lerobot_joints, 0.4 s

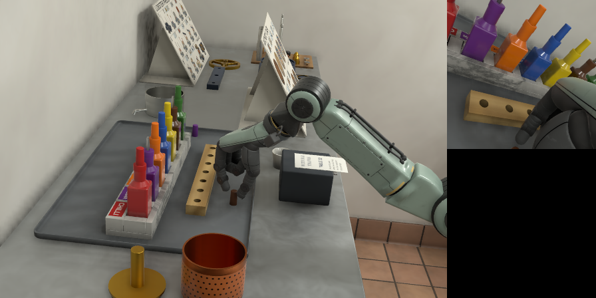R joints 10 11 113 -13 -87 16, 618 -127 43, 4 -3 -100, 86 -50 5, 8, tips 19 38 149, 21 77 150, 8 52 90, -13 48 79. Torso joints 679. Base. Camera 567 943 594, 7 -91 -40, -99 -10 6
{"j1.pos": 10.5, "j2.pos": 11.4, "j3.pos": 113.5, "j4.pos": -12.5, "j5.pos": -86.9, "j6.pos": 15.9, "grip.pos": 7, "thumb_x.pos": 19.5, "thumb_y.pos": 37.9, "thumb_z.pos": 148.9, "index_x.pos": 20.6, "index_y.pos": 77.3, "index_z.pos": 149.9, "middle_x.pos": 7.5, "middle_y.pos": 52.1, "middle_z.pos": 89.6, "ring_x.pos": -13.5, "ring_y.pos": 48.2, "ring_z.pos": 79.5, "t1.pos": 679.1, "forward.pos": 0.0, "left.pos": 0.0, "turn_left.pos": 0.0}

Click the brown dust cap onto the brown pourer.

{"j1.pos": 10.4, "j2.pos": 10.9, "j3.pos": 112.8, "j4.pos": -12.6, "j5.pos": -85.5, "j6.pos": 16.3, "grip.pos": 0, "thumb_x.pos": 19.5, "thumb_y.pos": 46.0, "thumb_z.pos": 148.9, "index_x.pos": 21.8, "index_y.pos": 70.9, "index_z.pos": 150.0, "middle_x.pos": 7.4, "middle_y.pos": 52.2, "middle_z.pos": 89.7, "ring_x.pos": -13.5, "ring_y.pos": 48.2, "ring_z.pos": 79.6, "t1.pos": 679.1, "forward.pos": 0.0, "left.pos": 0.0, "turn_left.pos": 0.0}
